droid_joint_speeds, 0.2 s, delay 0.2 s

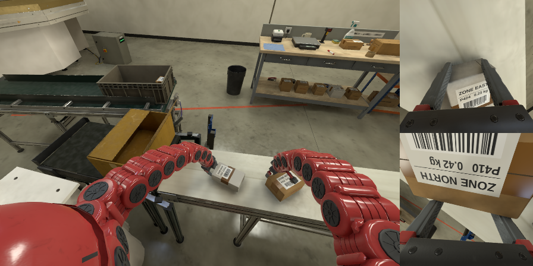R joints 33 32 -20 -13 -16 -8 -17, 731 -261 66, 38 -12 -92, -56 76 -33, 80. L joints 45 25 -31 -7 -5 -12 -90, 685 68 35, 30 -24 -92, 90 -25 36, 56. Torso joints 772. Camera 165 21 852, 69 17 -71, 24 -97 0

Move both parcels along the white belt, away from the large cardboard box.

[0.29, 0.02, -0.16, 0.00, -0.19, -0.07, 0.86, 0.00, 0.10, -0.13, -0.02, 0.10, 0.10, -0.11, -0.33, 0.30, -0.009]
